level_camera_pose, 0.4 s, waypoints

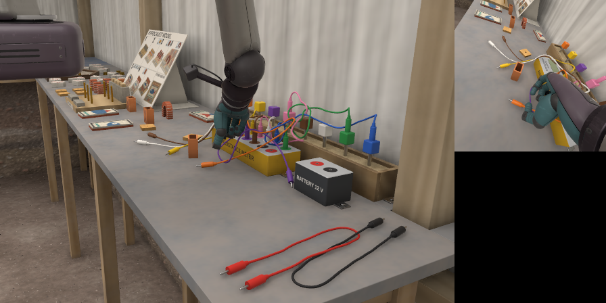R -22 302 964, -22 97 2, 4 -1 100, 10, tips 18 29 107, 18 65 108, 6 43 74, -10 40 66, -21 39 60. Base. Camera 352, 0 31 95, 100 -1 0
R494576491478597502504499600010t500500500i500500500m500500500r500500500l500500500 B500500500

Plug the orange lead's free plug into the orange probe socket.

R493582489468595501504500600010t500499500m500500499
